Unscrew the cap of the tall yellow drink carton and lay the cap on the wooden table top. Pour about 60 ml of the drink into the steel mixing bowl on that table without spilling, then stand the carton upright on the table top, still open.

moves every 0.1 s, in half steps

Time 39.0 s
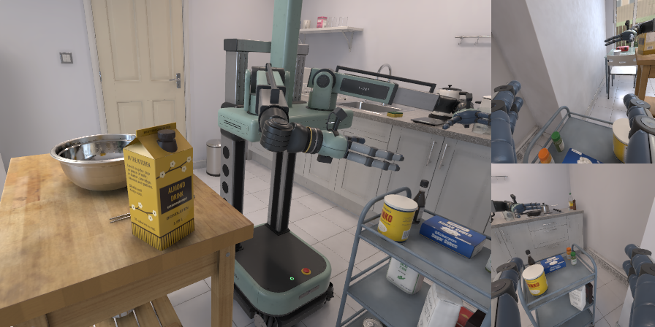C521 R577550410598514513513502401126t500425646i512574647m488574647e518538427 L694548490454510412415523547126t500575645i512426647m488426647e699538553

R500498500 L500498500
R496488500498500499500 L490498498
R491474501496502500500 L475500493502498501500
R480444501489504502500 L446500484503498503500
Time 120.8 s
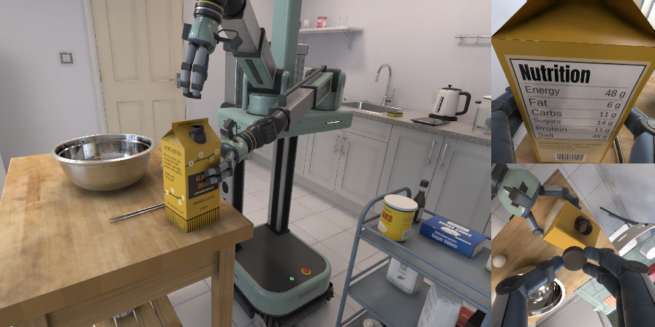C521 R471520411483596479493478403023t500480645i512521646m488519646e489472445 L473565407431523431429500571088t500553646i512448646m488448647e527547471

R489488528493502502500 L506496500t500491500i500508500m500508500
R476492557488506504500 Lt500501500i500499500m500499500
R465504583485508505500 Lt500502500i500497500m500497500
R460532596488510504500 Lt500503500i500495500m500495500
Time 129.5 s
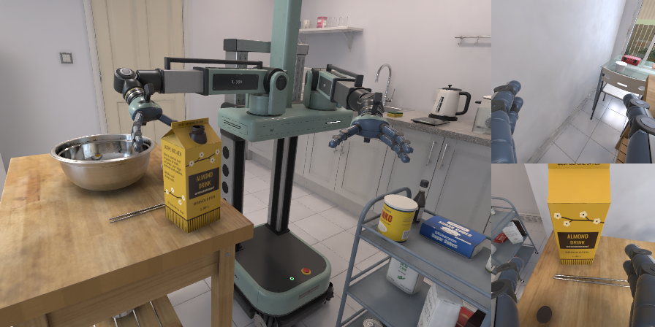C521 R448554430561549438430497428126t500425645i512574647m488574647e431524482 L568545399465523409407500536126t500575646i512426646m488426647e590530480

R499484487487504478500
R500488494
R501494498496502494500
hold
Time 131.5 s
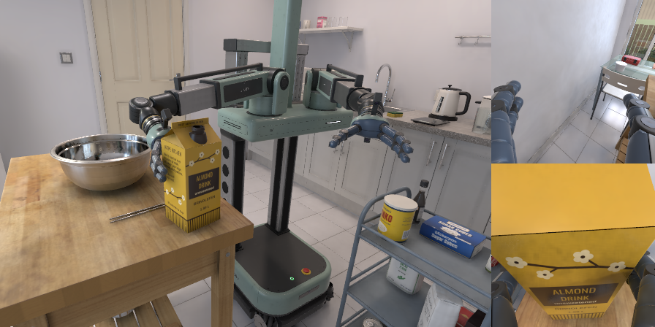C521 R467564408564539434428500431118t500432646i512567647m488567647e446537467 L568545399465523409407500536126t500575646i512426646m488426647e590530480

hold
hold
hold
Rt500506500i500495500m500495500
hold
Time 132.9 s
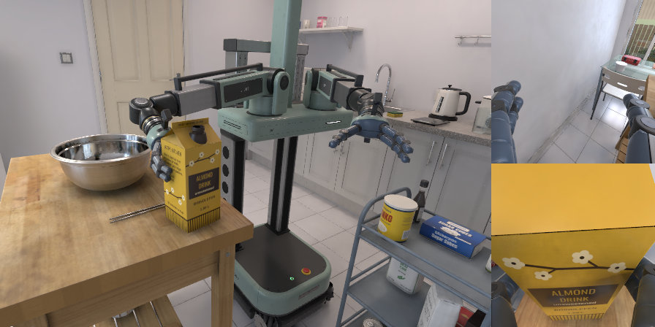C521 R467564408564539434428500431096t500442646i512555646m488556647e446537466 L568545399465523409407500536126t500575646i512426646m488426647e590530480

Rt500512501i500489501m500488501
Rt500526500i500478500m500477500
Rt500537496i500470498m500469498
hold
Rt500536495i500470497m500469497
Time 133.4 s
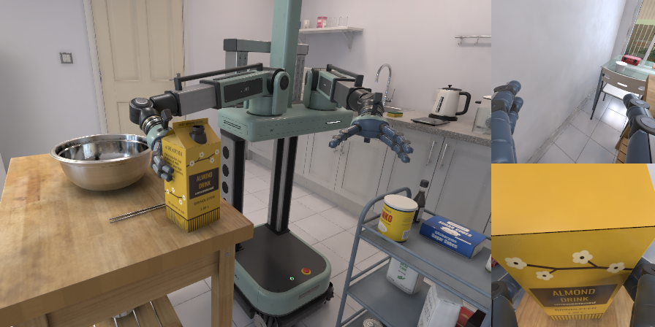C521 R467564408564539434428500431088t500447646i512552647m488552647e446537466 L568545399465523409407500536126t500575646i512426646m488426647e590530480

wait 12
R502498501
hold
hold
R502492501
R502484501
R499468502498502499500
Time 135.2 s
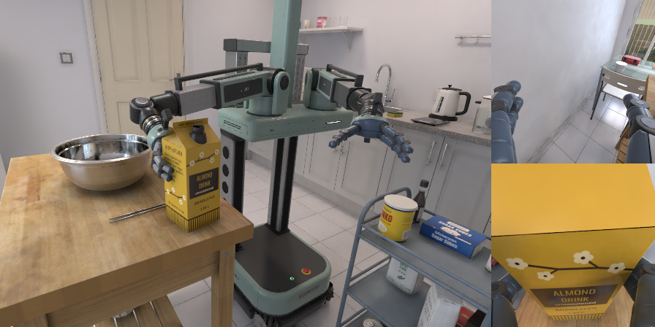C521 R467564408564539434428500431088t500447646i512552647m488552647e446537467 L568545399465523409407500536126t500575646i512426646m488426647e590530480

R497452503496508500500
R489450507494518500500
R484456509490528498500
R479468509488534498500
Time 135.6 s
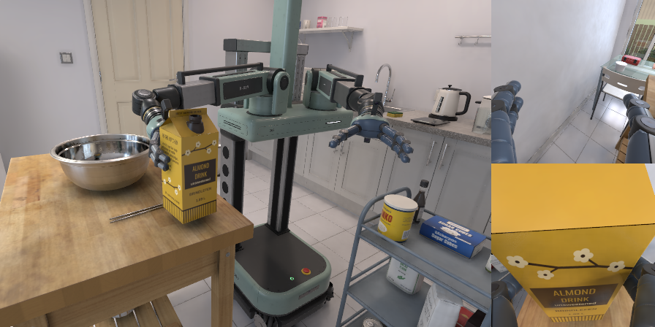C521 R466558408558537428422499437088t500447646i512552647m488552647e448533470 L568545399465523409407500536126t500575646i512426646m488426647e590530480

R479472509486538497500
R478476509486538497500
R477478511487538495500
R478478509487538495500
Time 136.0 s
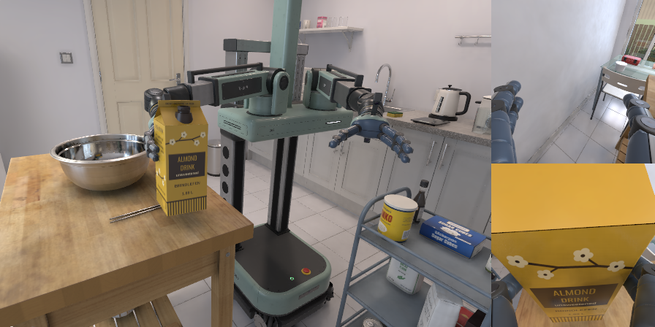C521 R461554409542531415411496455088t500447646i512552647m488552647e454533479 L568545399465523409407500536126t500575646i512426646m488426647e590530480

R476480508489538496500
R473478505489538496500
R468478501489538494500
R462478494488538493500
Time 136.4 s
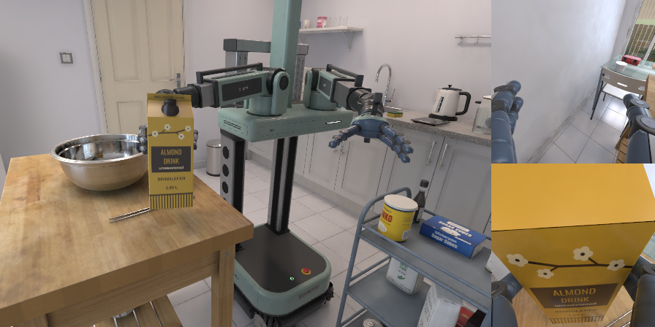C521 R456551409523524406403496475088t500447646i512552647m488552647e460533484 L568545399465523409407500536126t500575646i512426646m488426647e590530480

R456480488488540493500
R451480482489540494500
R451480482489538494500
R451480482490538492500
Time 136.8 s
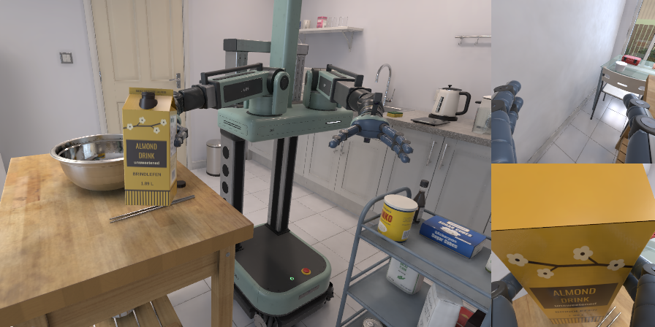C521 R447549406503518402400500497088t500447646i512552647m488552647e463534485 L568545399465523409407500536126t500575646i512426646m488426647e590530480

R453480482488538491500
R455478483488538491500
R458476486488538491500
R461474490488538491500
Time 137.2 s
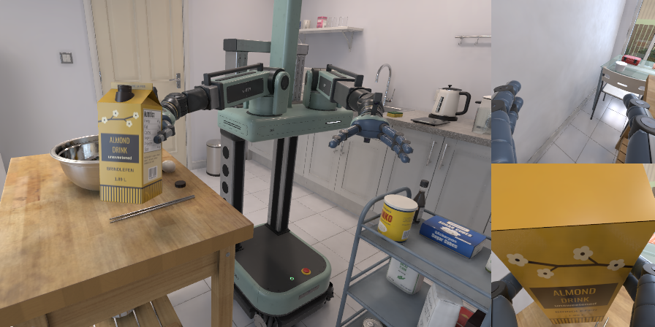C521 R439546403482513402402505518088t500447646i512552647m488552647e466534482 L568545399465523409407500536126t500575646i512426646m488426647e590530480

R464474493489538489500
R468472494489538489500
R471470498490538488500
R474468501490538488500
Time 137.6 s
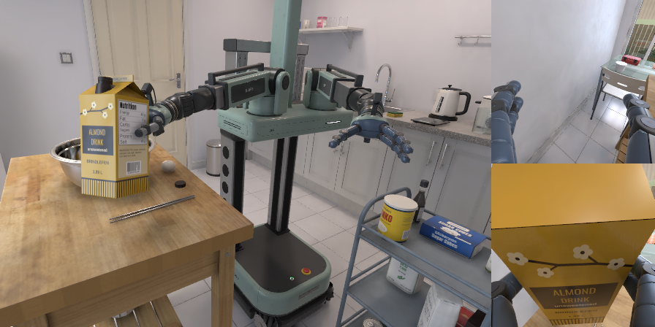C521 R432543402462510408409512539088t500447646i512552647m488552647e471533478 L568545399465523409407500536126t500575646i512426646m488426647e590530480

R476466506490536488500
R478466509490536488500
R480464514490536488500
R481464516490536486500
